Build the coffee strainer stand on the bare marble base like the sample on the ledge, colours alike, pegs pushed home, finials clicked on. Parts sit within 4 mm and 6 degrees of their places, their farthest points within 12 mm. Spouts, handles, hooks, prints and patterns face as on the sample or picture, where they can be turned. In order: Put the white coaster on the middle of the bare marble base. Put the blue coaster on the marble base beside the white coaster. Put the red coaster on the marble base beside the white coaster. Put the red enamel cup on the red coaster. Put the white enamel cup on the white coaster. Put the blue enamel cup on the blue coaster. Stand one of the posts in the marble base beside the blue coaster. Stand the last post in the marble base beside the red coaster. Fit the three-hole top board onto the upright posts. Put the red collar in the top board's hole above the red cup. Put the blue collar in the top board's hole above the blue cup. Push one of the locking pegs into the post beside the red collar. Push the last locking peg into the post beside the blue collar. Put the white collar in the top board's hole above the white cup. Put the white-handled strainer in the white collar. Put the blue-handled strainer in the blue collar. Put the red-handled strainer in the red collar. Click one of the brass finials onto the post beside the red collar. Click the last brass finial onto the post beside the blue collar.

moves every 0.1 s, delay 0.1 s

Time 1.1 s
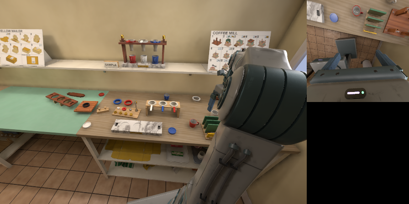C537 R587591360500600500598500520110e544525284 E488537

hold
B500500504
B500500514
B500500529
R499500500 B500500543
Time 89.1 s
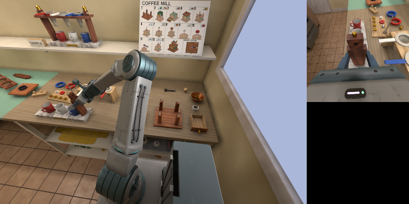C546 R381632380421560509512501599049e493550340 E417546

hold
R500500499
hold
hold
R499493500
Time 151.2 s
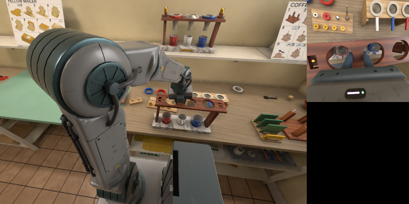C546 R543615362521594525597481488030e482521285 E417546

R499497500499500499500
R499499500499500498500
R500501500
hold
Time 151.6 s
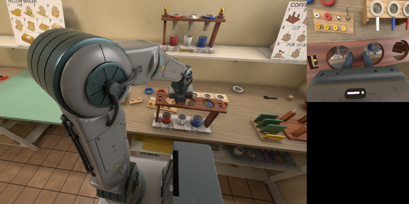C546 R542615362520595524598482488030e482521285 E417546

hold
hold
R500500500500500498500
hold
R500500500500500498500
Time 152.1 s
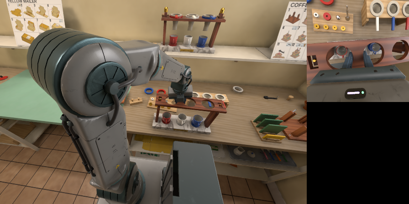C546 R542615362522595524597481488030e482521285 E417546

R500501500
R501501500499500498500
R501501500499500498500
R500502500
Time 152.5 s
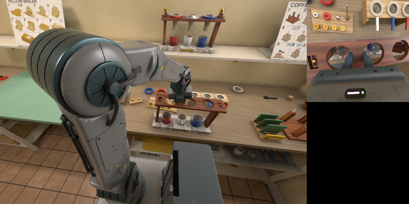C546 R542616363522594524597480488030e482521286 E417546

R500502500500500497500
hold
hold
R501502500
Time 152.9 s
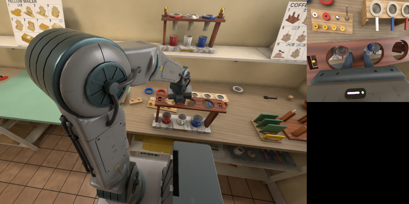C546 R542616363523594525597479487030e482521285 E417546

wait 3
R501502501
hold
R501502502499501499500
hold
hold
R501501500500500499500
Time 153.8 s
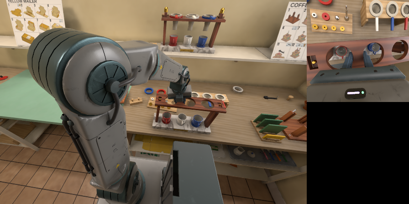C546 R542616363524594524597479487030e482521286 E417546

hold
hold
R500502499500500498500
R499503499
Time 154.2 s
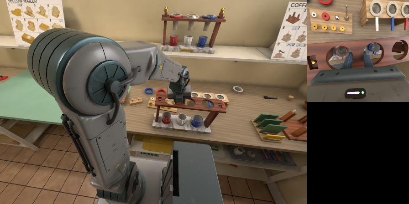C546 R542616363524594524597478487030e482521286 E417546

R498504499499499498500
R498506499499499498500
R497507499
R496507499
